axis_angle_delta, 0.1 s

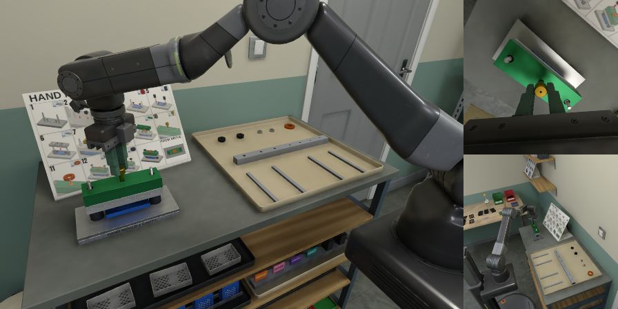R 513 542 145, 0 0 -100, 71 -70 0, 21. Base. Camera -113 575 499, 77 -42 -48, -46 -89 3

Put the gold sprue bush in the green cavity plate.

position: 0.0 0.0 -1.8; rotation: 0.92 -0.38 0.00 0.2; gripper: 0.0
base: 0.0 0.0 0.0
